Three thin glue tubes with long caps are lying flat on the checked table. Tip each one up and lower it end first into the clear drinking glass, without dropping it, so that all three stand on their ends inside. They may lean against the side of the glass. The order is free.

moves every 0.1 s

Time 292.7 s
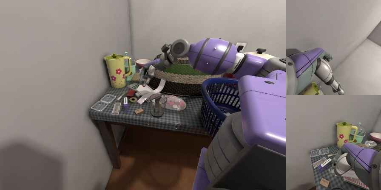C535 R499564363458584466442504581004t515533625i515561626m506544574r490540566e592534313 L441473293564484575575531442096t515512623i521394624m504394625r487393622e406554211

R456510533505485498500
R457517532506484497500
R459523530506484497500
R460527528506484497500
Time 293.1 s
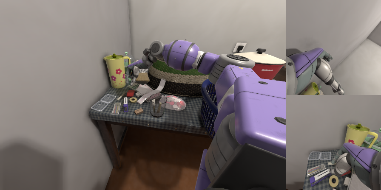C535 R479572378471589463422501563004t515533625i515561626m506544574r490540566e570535330 L441473293564484575575531442096t515512623i521394624m504394625r487393622e406554211

R463530525506485497500
R468530522505487498500
R474530519505489498500e454508512
R482529514504492499500e463507508
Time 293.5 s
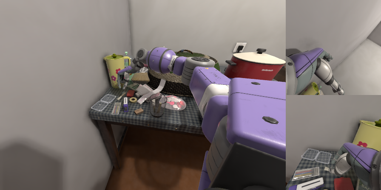C535 R466584387481592465411500546004t515533625i515561626m506544574r490540566e548539338 L441473293564484575575531442096t515512623i521394624m504394625r487393622e406554211

R488526509503494499500
R493523505502496499500
R495517504502498499500
R497510502501499500500
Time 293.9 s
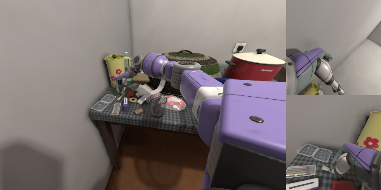C535 R463594389484593466409500541004t515533625i515561626m506544574r490540566e538543339 L441473293564484575575531442096t515512623i521394624m504394625r487393622e406554211

hold
hold
hold
R501504500t500498500i500502500
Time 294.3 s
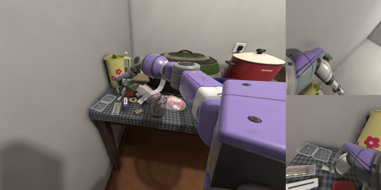C535 R463594389484593466409500541004t515533625i515561626m506544574r490540566e538544339 L441473293564484575575531442096t515512623i521394624m504394625r487393622e406554211

R502509500501501501500t500497500
R502512500
R501513500
R500511501
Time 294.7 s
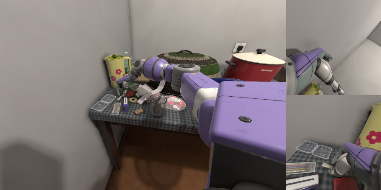C535 R463599389483593467409498542008t515530625i516563626m506544574r490540566e539545339 L441473293564484575575531442096t515512623i521394624m504394625r487393622e406554211

R500508501
R500505500
hold
hold
Rt500504500i500497500
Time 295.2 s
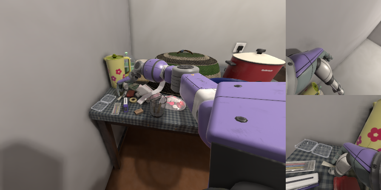C535 R463601389483593467409498542008t515530625i516562626m506544574r490540566e538547339 L441473293564484575575531442096t515512623i521394624m504394625r487393622e406554211

R499500500t500507500i500495500
Ri500494500
Rt500506500i500494500
hold
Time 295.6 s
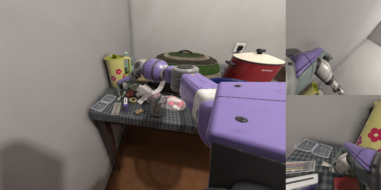C535 R463601389483593467409498542000t515536625i516557626m506544574r490540566e538547339 L441473293564484575575531442096t515512623i521394624m504394625r487393622e406554211

Rt501505498i501495498
Rt501507497i501494497m500500497r500500497
Rt501508497i501492497
Rt500509498m500500497r500500497
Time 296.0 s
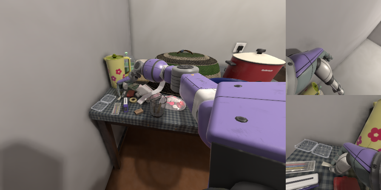C535 R463601389483593467409498542000t515537624i516557626m506544571r490540563e538547339 L441473293564484575575531442096t515512623i521394624m504394625r487393622e406554211

Rm500500497r500500497
hold
Rt501508498i501492498m500500497r500501498
hold
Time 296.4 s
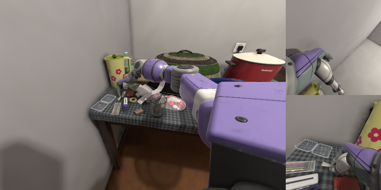C535 R463601389483593467409498542000t514537625i516557626m506544568r490541560e538547339 L441473293564484575575531442096t515512623i521394624m504394625r487393622e406554211

hold
hold
R501500505500503500500
R501499510500505500500
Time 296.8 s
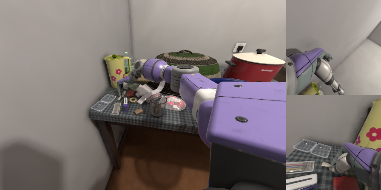C535 R464601390482593467411499545000t514537625i516557626m506544568r490541560e538547339 L441473293564484575575531442096t515512623i521394624m504394625r487393622e406554211

R500498514500508500500
R498498514500511500500
R496499512500513500500
R494500509500514500500
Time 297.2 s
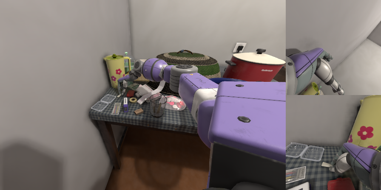C535 R462600396477593470419499559000t514537625i516556626m506544568r490541560e537546339 L441473293564484575575531442096t515512623i521394624m504394625r487393622e406554211

R493501506500514500500
R493501505500514500500
R492500504500515500500
R492500503501515500500t502508498m500500499r500500499e505491501
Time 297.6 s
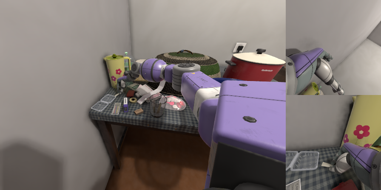C535 R459600398471593476433499575000t514537625i516556626m506544567r490541560e539545339 L441473293564484575575531442096t515512623i521394624m504394625r487393622e406554211

R492501503501514500500
R493501503500514500500
R493501502500512500500
R494500502500509500500
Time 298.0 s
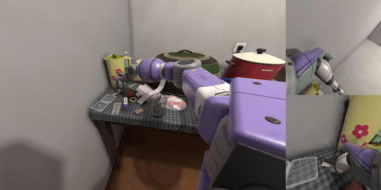C535 R456600400468593482449498586000t515537625i516556626m506544567r490541559e540542339 L441473293564484575575531442096t515512623i521394624m504394625r487393622e406554211

R497500501500506500500
R499501500500502500500
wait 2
R500500500t501506498i501494498
Rt500502499i500498499
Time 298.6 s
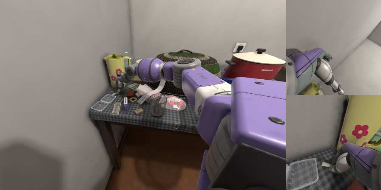C535 R455600400467593483451499587000t515537625i516556626m506544567r490541559e539541339 L441473293564484575575531442096t515512623i521394624m504394625r487393622e406554211

Rt500499500i500501500
Rt500499500i500501500
Rt500498500i500502500
Rt500498500i499503500
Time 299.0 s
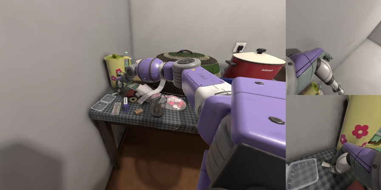C535 R455600400467593483451499587001t514535625i516558626m506544567r490541559e539541339 L441473293564484575575531442096t515512623i521394624m504394625r487393622e406554211

Rt500495500i499505500m500500501r500500501
Rm500500502r500499504
Rt501498499m500500502r500499505
Ri500501499m500500502r500499505
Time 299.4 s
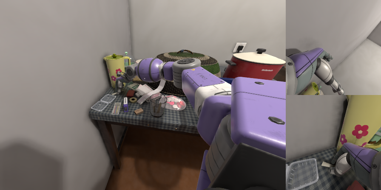C535 R455600400467593483451499587007t515531625i515562626m506544569r490540563e539541339 L441473293564484575575531442096t515512623i521394624m504394625r487393622e406554211

Ri500500499m500500502
Rm500500502r500500502
Rm500500502
Rt500501500m500500502
Rm500500502
hold
R500499501
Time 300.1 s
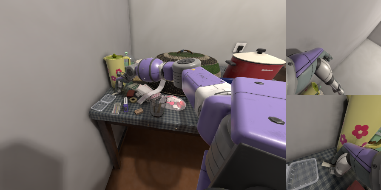C535 R455600400467593483451499587006t515532624i515562625m506544573r490540566e539541339 L441473293564484575575531442096t515512623i521394624m504394625r487393622e406554211

R502495502499500502500m500499501
R504491503497499504500
R510493506495498507500
R513496509493498511500
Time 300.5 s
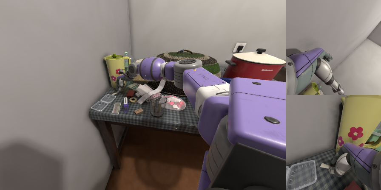C535 R457598401462590479450499587006t515532624i515562625m506543574r490540566e541542339 L441473293564484575575531442096t515512623i521394624m504394625r487393622e406554211

R515499512492498512500
R515501512492498512500
R512502509493498511500
R509501507494498510500
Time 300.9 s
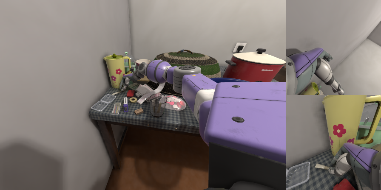C535 R462597405449581469448500585006t515532624i515562625m506543574r490540566e540548339 L441473293564484575575531442096t515512623i521394624m504394625r487393622e406554211

R506500504
R502500501499499502500
R500500500
R500501500500500500500
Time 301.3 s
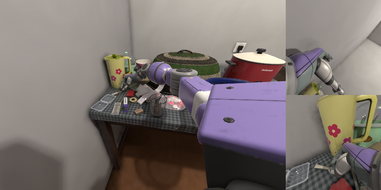C535 R464597406444575465446500584006t515532624i515562625m506543574r490540566e538550338 L441473293564484575575531442096t515512623i521394624m504394625r487393622e406554211

hold
R500500500
hold
R500502500499501500500
R500507500496501501500
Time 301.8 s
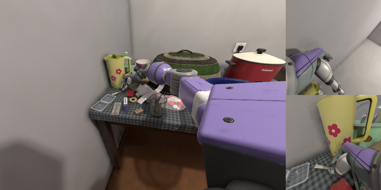C535 R464598406444575465447500585006t515532624i515562625m506543574r490540566e538550338 L441473293564484575575531442096t515512623i521394624m504394625r487393622e406554211

R500510499494501502500
R500510499
R500507500
R500503500
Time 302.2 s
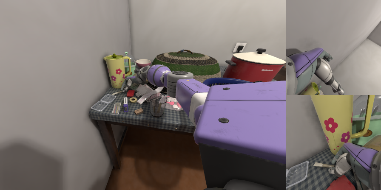C535 R464601406442572461448504585005t515532624i515562625m506543574r490540566e534552338 L441473293564484575575531442096t515512623i521394624m504394625r487393622e406554211

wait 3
Ri500500501
Rt500502500i500499500
R499501500501500500500t499504500i500496500
R498502499i500495500
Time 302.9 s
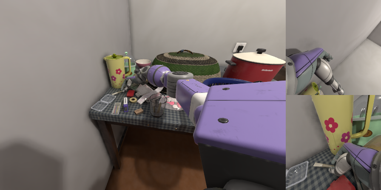C535 R464601406442572462448503585002t515534624i516560625m506543574r490540566e535552338 L441473293564484575575531442096t515512623i521394624m504394625r487393622e406554211

R499501499501500501500t500504500
Rt500504500i501495500
R500501500500500500500t500504500i501495500
Rt499501499i500497499
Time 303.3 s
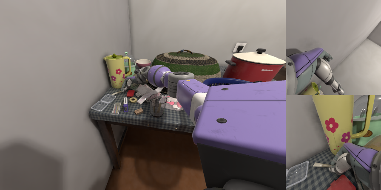C535 R463601406442572463448502585000t516537625i516556626m506543574r490540566e535553338 L441473293564484575575531442096t515512623i521394624m504394625r487393622e406554211

Rt500505498i501494498m500500498r500500498
Rm500500497r500500497
R500501500t500506498m500500497r500500497
Rt499505499i500496499m500500497r500500497
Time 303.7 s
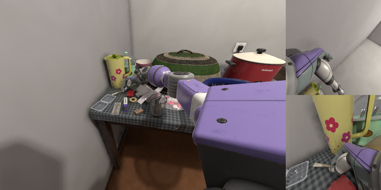C535 R463601406442572463448502585000t516537624i516556626m506544571r490540563e535553338 L441473293564484575575531442096t515512623i521394624m504394625r487393622e406554211

Rm500500497r500501498
Rr500501498
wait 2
Rt500505498i501495498
Rt500506498i501494498m500500499r500500499
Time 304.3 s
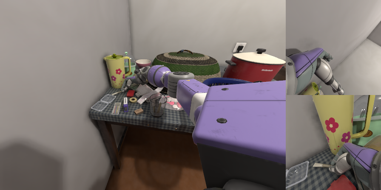C535 R463601406442572463448502585000t516537624i516555626m506544568r490541560e535553338 L441473293564484575575531442096t515512623i521394624m504394625r487393622e406554211

R500498500
R501494499m500500498
R501490499i501495499
R501490499t500505499m500501500
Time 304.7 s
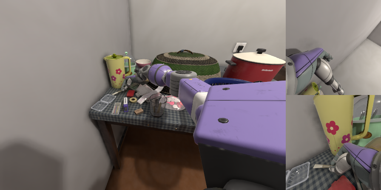C535 R464599405442572463448502585000t515537624i516556626m506544566r490541560e537551338 L441473293564484575575531442096t515512623i521394624m504394625r487393622e406554211

R500494500m500500501
Rr500500501
hold
hold
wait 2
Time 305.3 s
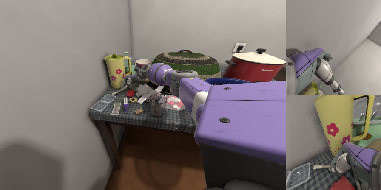C535 R464598405442572463448502585000t515537625i516556626m506544567r490541560e538551338 L441473293564484575575531442096t515512623i521394624m504394625r487393622e406554211

R501492498502499499500
R503482496505497498500e516486500
R508474492509494496500e524480500
R511469489512493495500
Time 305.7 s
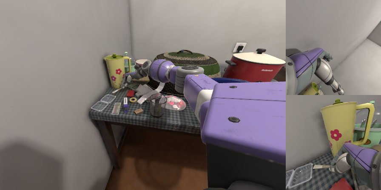C535 R465591404446577466444497583000t515537625i516556626m506544567r490541560e544546338 L441473293564484575575531442096t515512623i521394624m504394625r487393622e406554211

R515467485514492494500
R518466481515491494500t501505499i500496498
R520466479515490494500
R520466480515490494500
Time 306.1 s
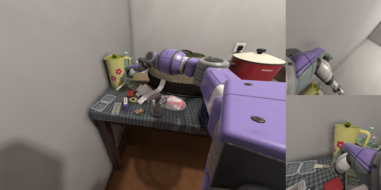C535 R472579398455586476435487575000t515537625i516556626m506544568r490541560e560538335 L441473293564484575575531442096t515512623i521394624m504394625r487393622e406554211

R519468480515490494500t502506498i501495498
R519469480515490494500i501494498r500500499
R520471479515490494500m500500499
R520474479515491494500
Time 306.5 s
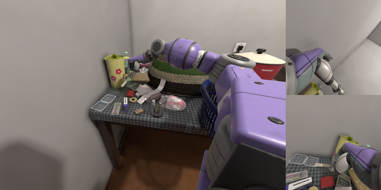C535 R482564389467594494422477558000t516538624i516556625m506544567r490541560e572535329 L441473293564484575575531442096t515512623i521394624m504394625r487393622e406554211

R521479479515491493500t500506498
R521483479514490493500
R521487478515490494500e523501484
R522490478515490494500
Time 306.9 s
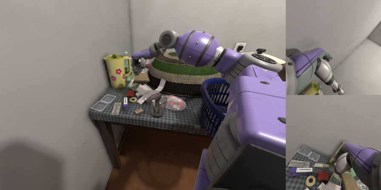C535 R491557380476596512413473541000t516538624i516556626m506544567r490541560e582534322 L441473293564484575575531442096t515512623i521394624m504394625r487393622e406554211

R522494477515491494500
R522497477515491494500
R522499477515490493500
R523500478514490493500
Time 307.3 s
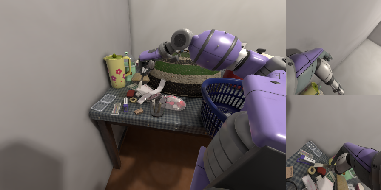C535 R501555371482593532406474522000t516538624i516556626m506544567r490541560e592534312 L441473293564484575575531442096t515512623i521394624m504394625r487393622e406554211

R523501477515491494500e521504472
R523502478515491494500t501505499i501495499e521508470
R523502478514491494500t501504499
R521502479513491494500
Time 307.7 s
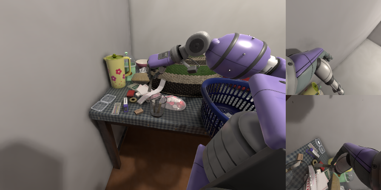C535 R511555362485585550402480504000t516537625i516556626m506544567r490541560e601537299 L441473293564484575575531442096t515512623i521394624m504394625r487393622e406554211

R518501482512493495500m500500501
R514501486509495496500
R508501493505497498500r500500501
R502500498501498499500
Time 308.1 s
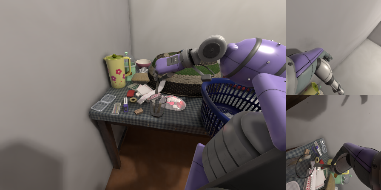C535 R517555356485578561401486494000t516537625i516556626m506544568r490541560e606539289 L441473293564484575575531442096t515512623i521394624m504394625r487393622e406554211

hold
hold
R500507501499505495500
R500514501499509491500
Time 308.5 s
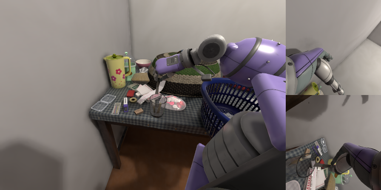C535 R518556356489579560401489496000t516537625i516556626m506544568r490541560e605538290 L441473293564484575575531442096t515512623i521394624m504394625r487393622e406554211

R500523501500506493500e499495503
R500531500
R501534500500501500500
R500534499
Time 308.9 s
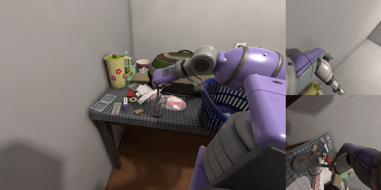C535 R518568357497580560400495502000t516537625i516556626m506544568r490541560e605536290 L441473293564484575575531442096t515512623i521394624m504394625r487393622e406554211

R500528499e500504498
R500524500
R500517500
R500512500
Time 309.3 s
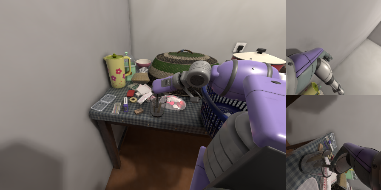C535 R518578356497580560400495502000t516537625i516556626m506544568r490541560e606537289 L441473293564484575575531442096t515512623i521394624m504394625r487393622e406553211

R500507499
hold
R500500500
hold
Rt500503499i500497499
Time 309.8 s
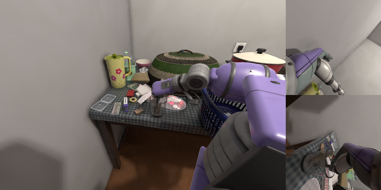C535 R518580356497580560400495502000t516537625i516556626m506544568r490541560e606537290 L441473293564484575575531442096t515512623i521394624m504394625r487393622e406553211

Rt500501500i500499500
Rt500499500i500501500
Rt500499500i500501500
Rt500498500i500502500
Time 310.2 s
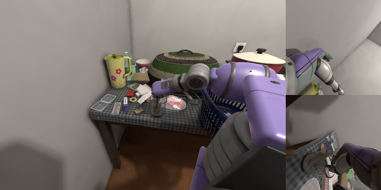C535 R518580356497580560400495502000t516536625i516557626m506544568r490541560e606537290 L441473293564484575575531442096t515512623i521394624m504394625r487393622e406554211

Rt500498500i500503500
Rt500495500i499506500m500500501r500500501
Rt500497500i499504500m500499503r500499503
Rm500499504r500499504
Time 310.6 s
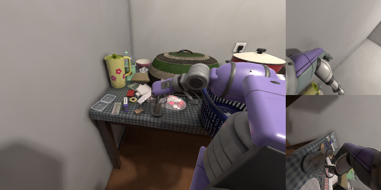C535 R518580356497580560400495502006t516532625i516562626m506543570r490541563e606537290 L441473293564484575575531442096t515512623i521394624m504394625r487393622e406554211

Rr500499504
Rt499500500m500500502
Ri500500499m500500502
hold
Rm500501502
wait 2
